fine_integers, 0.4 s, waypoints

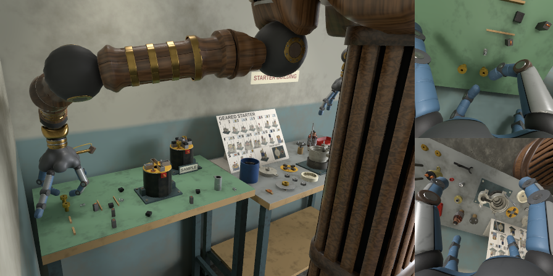R 390 -635 1061, 0 0 -100, 44 90 0, 195, tips 0 -110 179, 109 0 179, 0 109 179, -109 0 179. L 608 661 863, 0 0 -100, -63 -78 0, 34, tips 0 27 163, 146 0 158, 0 -27 163, -145 0 159. Base. Camera -393 791 1373, 77 -56 -31, -58 -81 3
38964,-63518,106054,7168,30577,-12,19540,0,-10964,17891,10943,1,17897,4,10944,17897,-10942,3,17897,60843,66059,86343,29580,-10501,15,3426,0,2715,16282,14602,-15,15753,-14,-2672,16311,-14459,-31,15892,0,0,0

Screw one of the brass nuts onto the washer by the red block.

38972,-63499,106061,7169,30581,14,19540,0,-10955,17894,10935,2,17900,4,10935,17900,-10935,3,17900,60888,65827,82738,29652,-10524,-36,3459,0,2760,16293,14610,-16,15746,-14,-2682,16305,-14668,-32,15749,1,3,4
